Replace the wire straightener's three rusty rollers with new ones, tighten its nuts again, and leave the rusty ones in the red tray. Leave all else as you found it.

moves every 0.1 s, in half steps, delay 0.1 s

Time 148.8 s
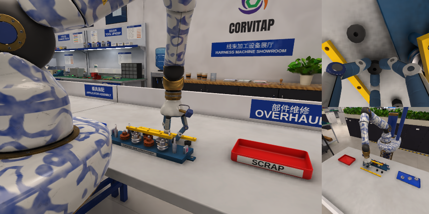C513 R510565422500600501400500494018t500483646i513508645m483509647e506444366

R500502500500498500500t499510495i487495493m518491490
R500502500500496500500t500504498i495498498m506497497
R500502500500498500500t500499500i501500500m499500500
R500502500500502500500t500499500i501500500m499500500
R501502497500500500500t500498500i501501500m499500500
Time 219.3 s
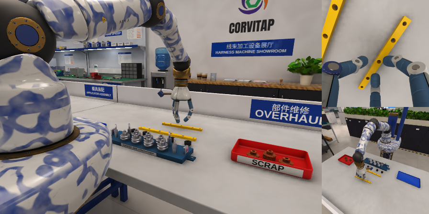C513 R521559463499600500547501588030t500477647i520512647m480512647e491461395

hold
hold
R500514500t500497500i502501500m498501500
R500526500
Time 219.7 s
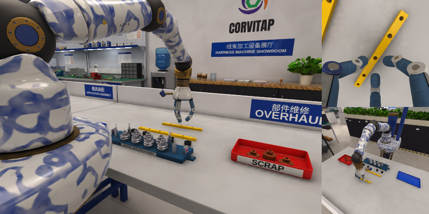C513 R523559464499600501547500588031t500477647i520512647m480512647e491463396

R498528501
R498522501
R500512500
hold
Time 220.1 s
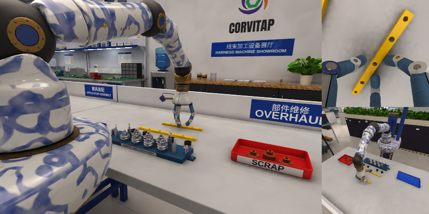C513 R523564464499600500547500588035t500474647i522513647m478513647e492467397

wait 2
Rt500506502i496497501m504498501
hold
Rt500506501i495497500m504497501
Rt500509499i494496499m506497499
